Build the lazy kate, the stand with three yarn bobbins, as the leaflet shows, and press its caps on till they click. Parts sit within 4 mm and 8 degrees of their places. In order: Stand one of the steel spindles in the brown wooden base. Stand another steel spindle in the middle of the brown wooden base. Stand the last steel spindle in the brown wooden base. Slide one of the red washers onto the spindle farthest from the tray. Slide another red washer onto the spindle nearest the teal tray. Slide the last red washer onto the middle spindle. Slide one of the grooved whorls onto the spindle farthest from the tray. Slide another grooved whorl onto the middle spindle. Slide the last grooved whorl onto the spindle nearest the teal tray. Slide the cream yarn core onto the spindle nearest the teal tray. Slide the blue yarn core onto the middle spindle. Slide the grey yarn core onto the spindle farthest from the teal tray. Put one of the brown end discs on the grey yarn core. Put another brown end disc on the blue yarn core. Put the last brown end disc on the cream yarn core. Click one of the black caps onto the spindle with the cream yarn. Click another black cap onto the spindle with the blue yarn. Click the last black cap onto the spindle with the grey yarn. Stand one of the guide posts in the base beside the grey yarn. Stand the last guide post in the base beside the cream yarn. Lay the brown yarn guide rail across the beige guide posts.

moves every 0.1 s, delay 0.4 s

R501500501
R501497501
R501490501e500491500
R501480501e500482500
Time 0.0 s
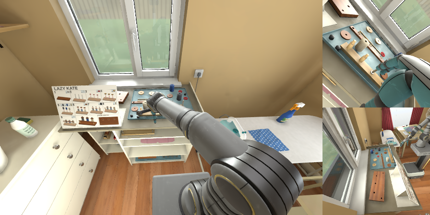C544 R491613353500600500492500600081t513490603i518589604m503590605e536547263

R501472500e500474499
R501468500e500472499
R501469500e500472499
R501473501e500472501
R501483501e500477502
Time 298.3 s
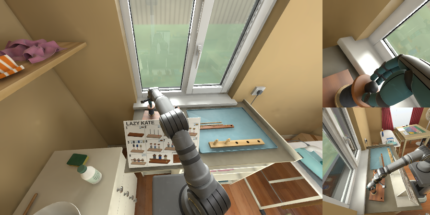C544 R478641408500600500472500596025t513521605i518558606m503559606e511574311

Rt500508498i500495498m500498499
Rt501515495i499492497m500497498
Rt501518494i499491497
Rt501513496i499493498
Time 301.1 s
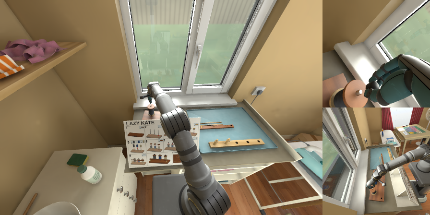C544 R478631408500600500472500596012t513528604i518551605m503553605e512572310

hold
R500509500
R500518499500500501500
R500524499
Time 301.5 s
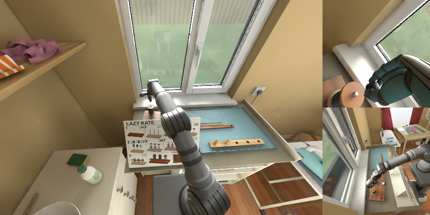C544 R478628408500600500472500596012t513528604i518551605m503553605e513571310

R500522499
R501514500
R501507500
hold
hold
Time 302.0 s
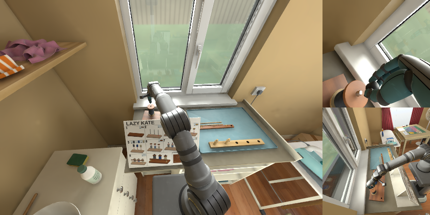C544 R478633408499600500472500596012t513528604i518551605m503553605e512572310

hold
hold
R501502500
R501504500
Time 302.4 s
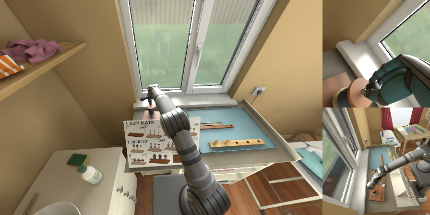C544 R478637408499600500472500596012t513528604i518551605m503553605e512573310

R501506500
R501507500
R501507500
R501507500
R500507500
R500507500
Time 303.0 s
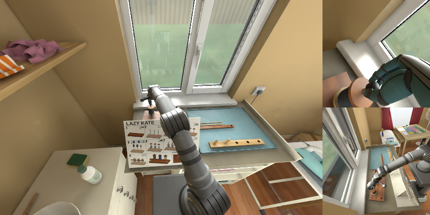C544 R478638408499600500472500596012t513528604i518551605m503553605e512573311

R500507500
R501505500
Rt500515495m501493497
hold
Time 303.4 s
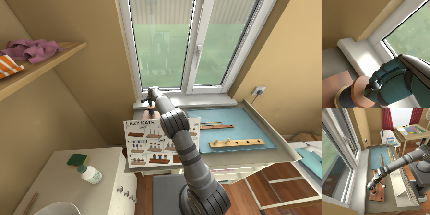C544 R478640408499600500472500596012t513528604i518551605m503553605e512574311

hold
R501500500
hold
hold
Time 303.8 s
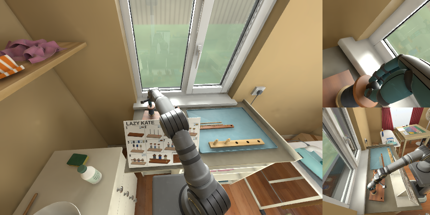C544 R478642408499600500472500596012t513528604i518551605m503553605e512574312

hold
hold
R501500500
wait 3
Rt501511497i500494498m500496499
Rt500503500i500499500m500499500
Rt500499500i500501500m500501500
Rt500499500i500501500m500502500
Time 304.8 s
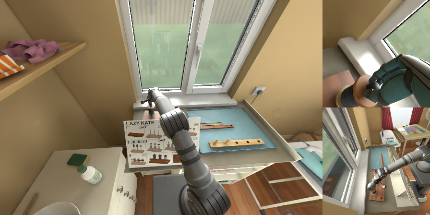C544 R478642408499600500472500596012t513527604i518551605m504553605e512574311

Rt500498500i500502500m500502500
Ri500502500m500503500
Rt500494500i500507500m500506500
Rm500505500
Rm500503500
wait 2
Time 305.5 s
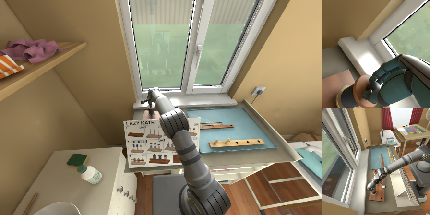C544 R478642408499600500472500596017t512524605i518553605m503555605e512574311

hold
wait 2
R501489500
R501477500
R503459499
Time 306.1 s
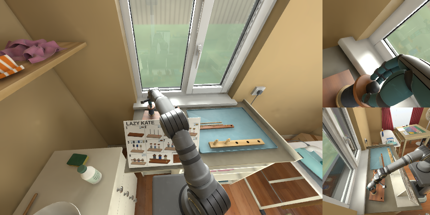C544 R478642408499600500472500596028t512519605i518559605m503560605e512574311

R508449497t500499500i500501500m500501500
R524454490
R542466484
R556484478
R563496475499499500500
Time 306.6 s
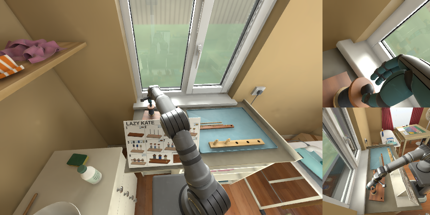C544 R478636408499600500472500596028t512519605i518559605m503560605e512572310

R565503473
R567505473
R566506473
R566506473500499499500
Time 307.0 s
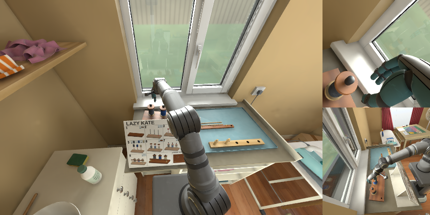C544 R489623404499600500472499596030t512518605i518560605m503561605e519563304

R566506472
R565506472
R565506471499499500500
R564506471
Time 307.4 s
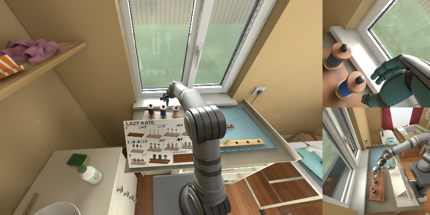C544 R511625395499600500471500596030t512518605i518560605m503561605e530555296

R564506470
R564506469
R564506468500499500500
R564506468500499499500
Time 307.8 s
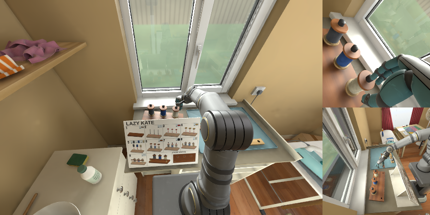C544 R532627386499600500470500595030t512518605i518560605m503561605e538551289

R563506467
R562506466499499499500
R562506466
R561506465499499500500
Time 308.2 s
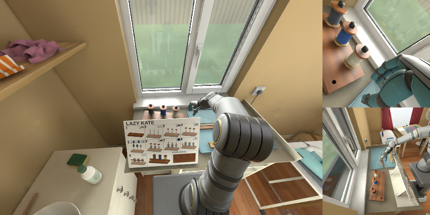C544 R554629376499600500469500595030t512518605i518560605m503561605e543550284

R561506465
R561507465500499500500
R561510465
R559515467
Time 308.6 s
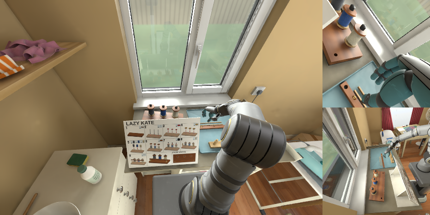C544 R574631365500600500468500595030t512518605i518560605m503561605e546550283

R550527471e526515519
R540539477
R524544486
R513540493
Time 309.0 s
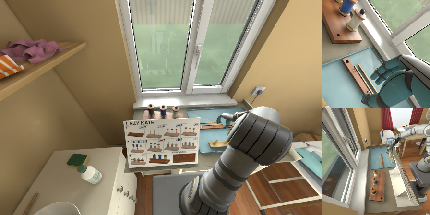C544 R595633353499600500467500595030t512518605i518560605m503561605e553551285

R504526497
R501513499
hold
hold
